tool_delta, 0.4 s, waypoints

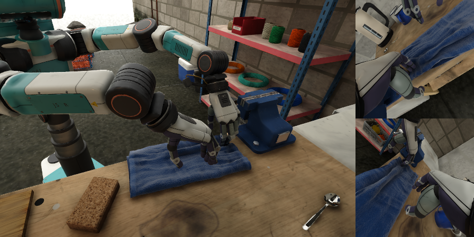R 42 331 304, 11 98 -14, 94 -6 35, 50, tips 15 15 122, 21 80 123, 4 80 122, -13 81 119, -27 82 106. L 133 385 464, -1 99 10, -38 -10 92, 59, tips 15 -15 122, 20 -89 121, 4 -88 122, -12 -80 119, -28 -82 106. Camera 566, 1 58 82, 100 -2 0

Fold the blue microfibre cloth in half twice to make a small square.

R500499500500500500501t500500500i500500500m500500500r500500500l499500500 L506509473500498503492t500500500i500509502m500507502r500501500l500500500
